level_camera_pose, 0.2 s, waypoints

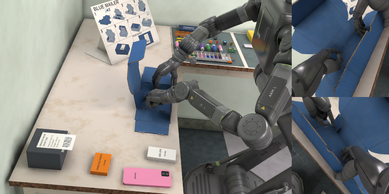R 168 855 1397, 8 100 2, -96 9 -27, 60, tips 16 12 124, 21 93 124, 4 79 125, -12 79 121, -27 81 109. L 110 861 1216, -16 98 12, 78 21 -60, 0, tips 33 -78 94, 30 -111 121, 6 -40 64, -10 -38 59, -22 -38 55. Base. Camera 1694, 5 55 83, 100 -9 0
R542714599508600502404509473060t500500500i500500500m500500500r500500500l500500500 L528715554484598512578521440000t500500500i500500500m500500500r500500500l500500500 B500500500

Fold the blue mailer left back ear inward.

R543717600514599504405514473044t500503500i500493501 L528715547486598515566521428000i500499499m500500501l500501500
